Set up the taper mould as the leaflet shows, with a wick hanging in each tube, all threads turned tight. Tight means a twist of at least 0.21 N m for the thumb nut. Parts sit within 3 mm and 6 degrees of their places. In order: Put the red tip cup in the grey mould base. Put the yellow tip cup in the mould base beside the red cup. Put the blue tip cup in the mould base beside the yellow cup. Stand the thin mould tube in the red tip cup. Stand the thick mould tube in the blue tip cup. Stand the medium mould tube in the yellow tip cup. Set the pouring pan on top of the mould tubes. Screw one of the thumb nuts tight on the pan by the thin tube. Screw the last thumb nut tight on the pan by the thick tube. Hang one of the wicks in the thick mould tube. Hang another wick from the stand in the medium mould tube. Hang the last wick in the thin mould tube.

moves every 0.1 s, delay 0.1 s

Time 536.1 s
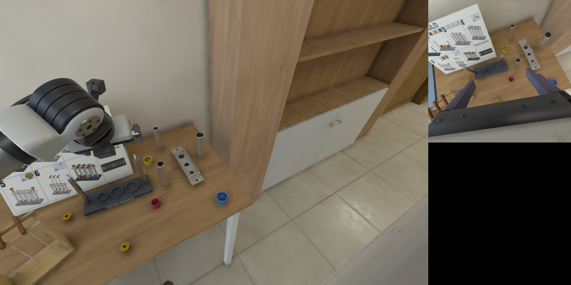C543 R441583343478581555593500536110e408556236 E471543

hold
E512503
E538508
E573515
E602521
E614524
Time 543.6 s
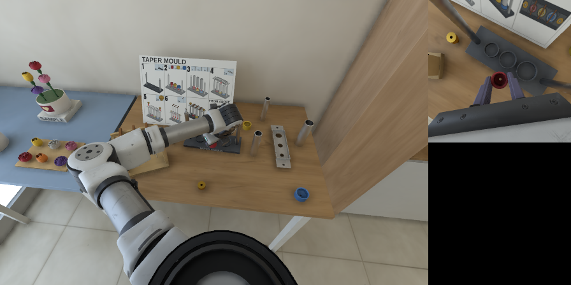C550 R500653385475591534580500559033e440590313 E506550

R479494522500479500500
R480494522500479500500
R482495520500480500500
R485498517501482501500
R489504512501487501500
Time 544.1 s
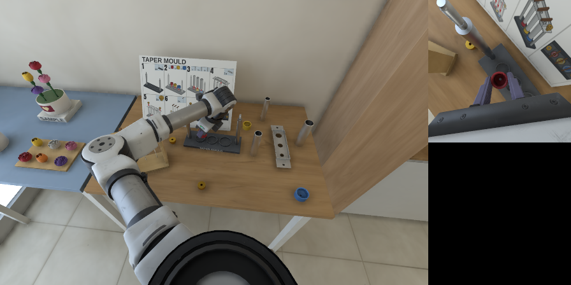C550 R490650395465591522554500584033e446590319 E506550

R494509507500492500500
R497508503
hold
hold
hold
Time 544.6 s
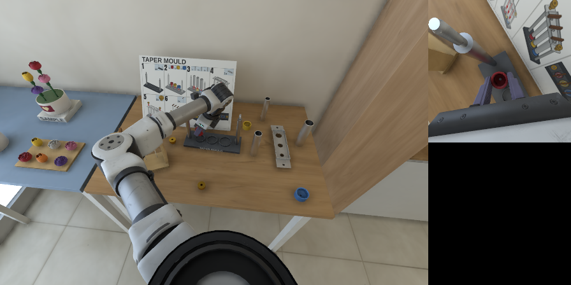C550 R486652399462591518542500591033e449591321 E506550

hold
R501508500
R502516500500500501500
R502520499
R501517500
R500513500
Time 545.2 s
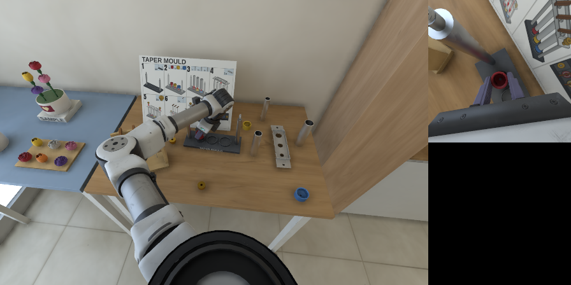C550 R487658399461590518543501590033e450593321 E506550

R500510500
R500506500
hold
hold
R500502500500500500510
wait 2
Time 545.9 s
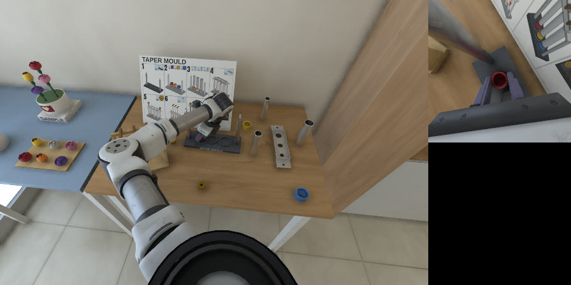C550 R487661399461590518543500590033e450595321 E506550

hold
hold
hold
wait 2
R500491500
R501482501
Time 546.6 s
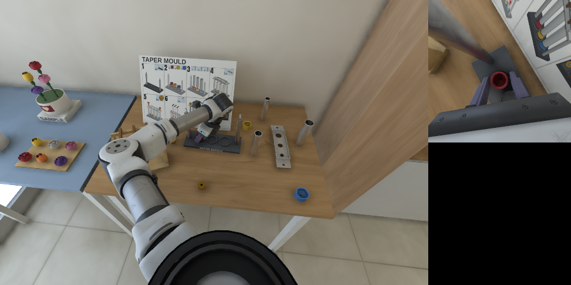C550 R487662399461590518543500590043e450595321 E506550

R506475506500503500500
R513474512500506500500
R524474520500509500500
R532474526500511499516
R538474528500512499500
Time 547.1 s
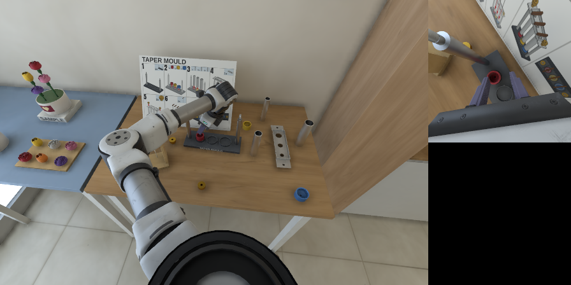C550 R492650403462590521549500587043e453590324 E506550

R540474526500513500500
R544479522500513500500
R547486519500513500500
R550496516501513500500
R551505514501513500500
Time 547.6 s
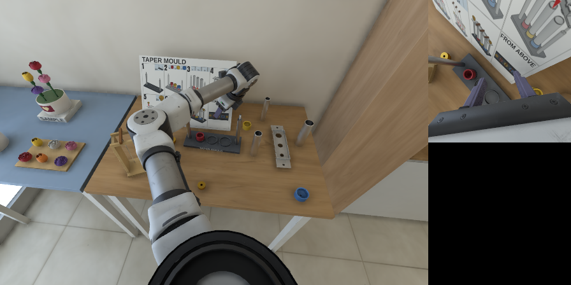C550 R513639415468591528567501575059e468583334 E506550

R549516511500513500500
R546524508500512500500
R538526503500509499500
R529521500501506499500
R516512500
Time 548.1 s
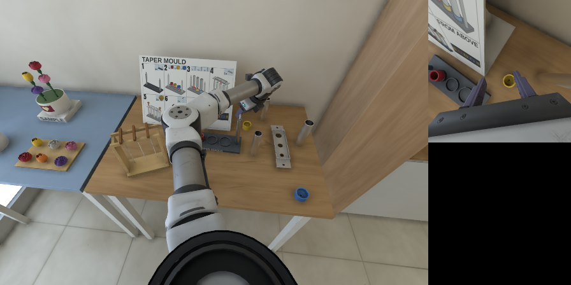C550 R536647420475591534581501559059e485586339 E506550

hold
R500501500500500500500
hold
R500500500
hold
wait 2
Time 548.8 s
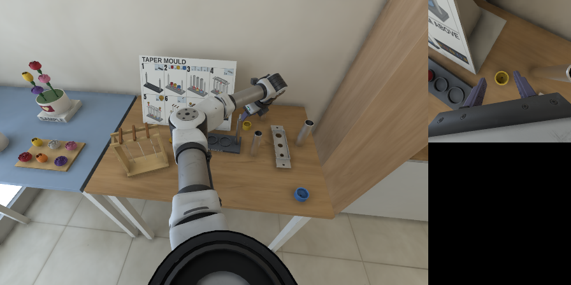C550 R541650420476591535582500557059e487588340 E506550

R500509500
R500519500
R500528500
R501528500
R501525500
R500519500
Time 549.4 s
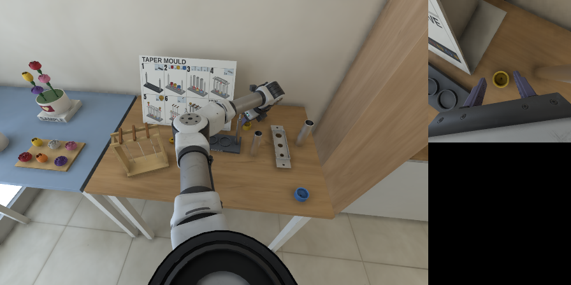C550 R541659420476591535582500557059e489592339 E506550

R499511500
hold
hold
R500499500500500500476
hold
hold
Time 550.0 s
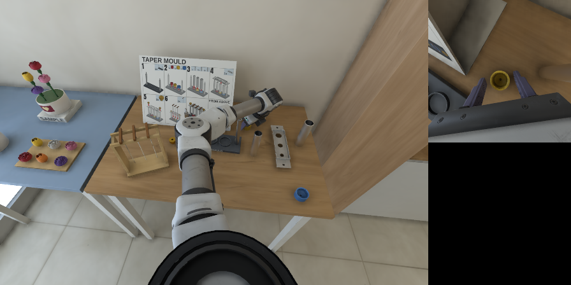C550 R541664420476591535582500557059e490595339 E506550

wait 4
R500500500500500500496
hold
hold
R500491500
R499480500
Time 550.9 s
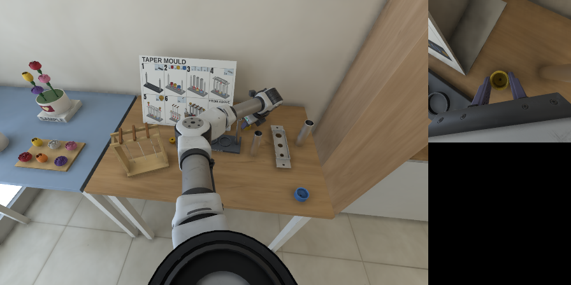C550 R541664420476591535582500557037e490595339 E506550

R493465500500498500500
R485458499500496500500
R476455498500495500500
R467459496499494500500
R459466494499493500500
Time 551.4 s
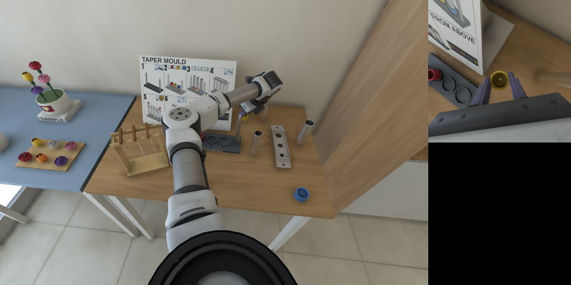C550 R534646420474590534579500561037e483587339 E506550

R453475492500493500500
R449486489500494500500
R448496486500494500500
R452507479499493500500
R458515472499493501500
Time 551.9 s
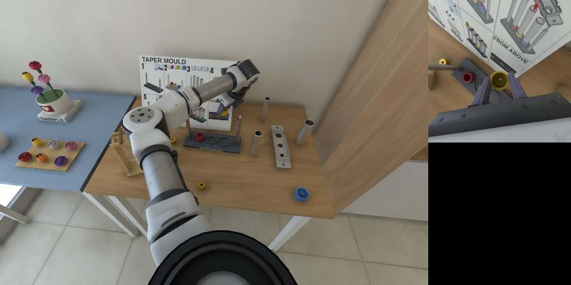C550 R509637414471591531572499570037e465582333 E506550

R471522464500493501500
R483525461500494500500
R493528468499496500500
R498526480499497500500
R500518491
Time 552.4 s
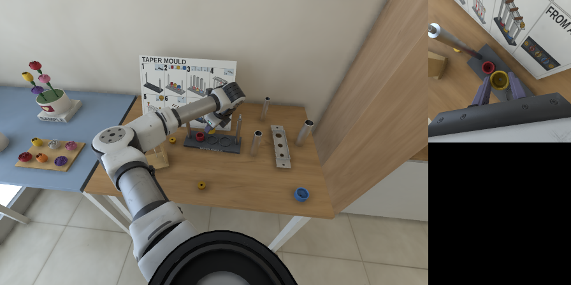C550 R498649398468591527565500576037e450587323 E506550

hold
R500500500
hold
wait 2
R502508500
R503515500501500500500
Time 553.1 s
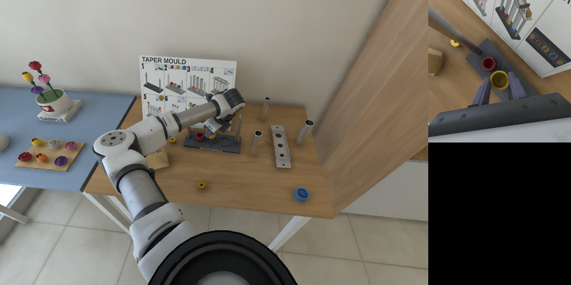C550 R499652396468591527564500577037e449590322 E506550

R503519500
R502516501
R501512500
R500510500
hold
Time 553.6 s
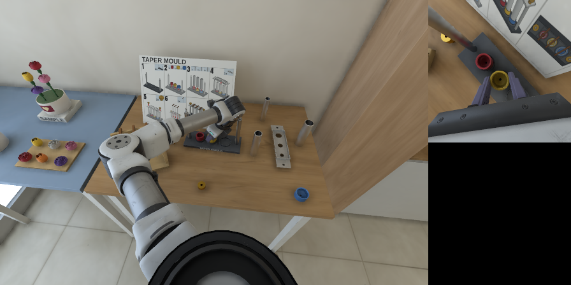C550 R500660397467590527564500577037e451594322 E506550

hold
hold
R500501500500500500511
hold
hold
hold
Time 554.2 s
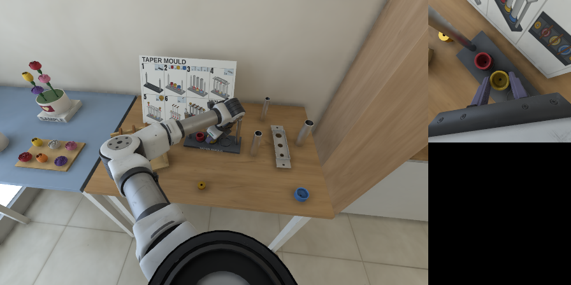C550 R500661397467590527564500577047e451594322 E506550

hold
R500500500
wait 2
R500490500
R500480499
R499475496500504500500
R498479491500510500517
R498484487500515500500
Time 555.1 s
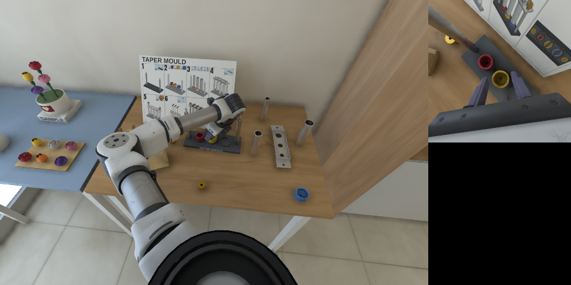C550 R500654396468590529567500575048e448590320 E506550

R499489484500518500500
R502492481500519500500
R504495479500520500500
R509497478500520500500
R512498478500520500500
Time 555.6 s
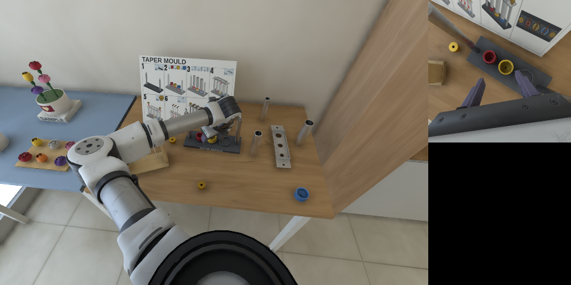C550 R500649386479590537587500550065e438586312 E506550

R519498479500520500500
R523499480500520500500
R528500481499520500500
R531501482499520500500
R535501482500520500500
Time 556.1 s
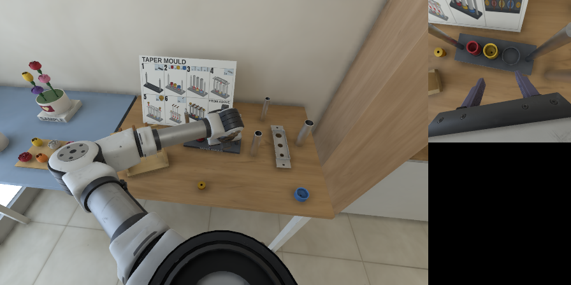C550 R510648377491590542598500520065e436585309 E506550

R536501482500520500500
R537501482500520500500
R537501483500520500500
R536501482500520499500
R534501481500520499500
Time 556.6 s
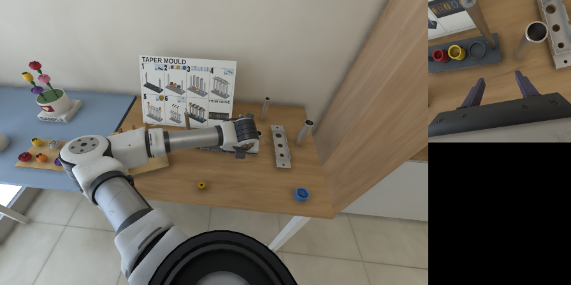C550 R528649368506590542599500485065e440585314 E506550

R532501480500520500500
R531501480500520500500
R530500480500520500500
R530500480500520500500
R530500480500520500500
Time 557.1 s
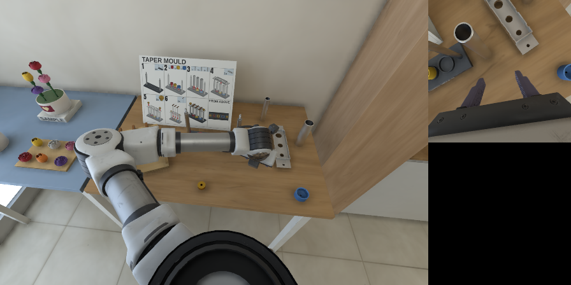C550 R544649358520590538588500452065e444584318 E506550

R530500479499520500500
R530500479499520500500
R531500479500520499500
R532501480500520499500
R532501479500520500500
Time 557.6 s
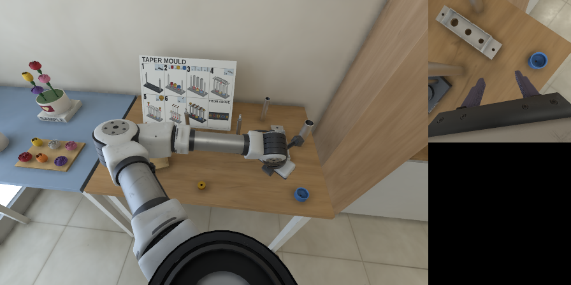C550 R560649348532591528566500425065e452583324 E506550

R532501479500520500500
R533501478500519500500
R533501479500515500500
R531500480500510500500
R520500487
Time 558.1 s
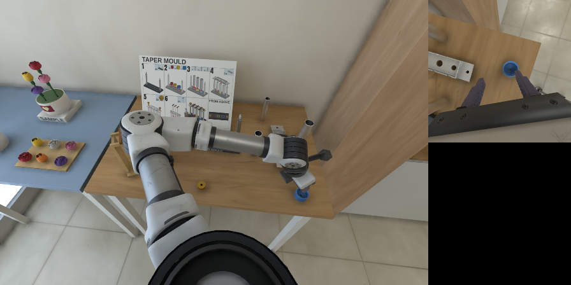C550 R576650337539591516538501407065e464583332 E506550

hold
R501500500
hold
hold
R500509499499500500500
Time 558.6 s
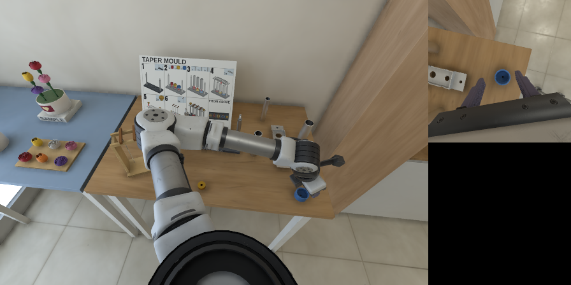C550 R581650334540591515534501406065e469584334 E506550

R501519498
R501527498
R501529499500500499500
R500526500
R500519500
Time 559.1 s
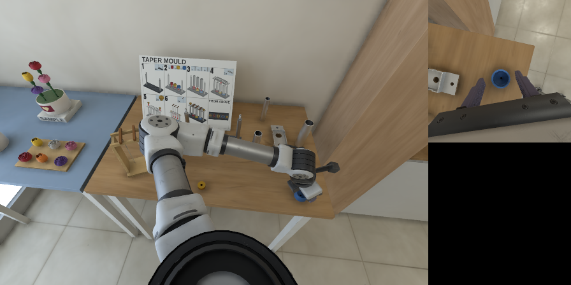C550 R582659333540591514534500406065e470590334 E506550

R500510500
hold
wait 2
R500500500500500500475
hold
hold
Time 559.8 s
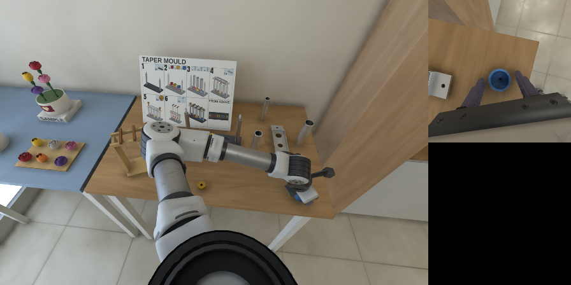C550 R582665333540590514534499406065e470593333 E506550

hold
hold
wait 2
R500500501500500500495
hold
R500500500
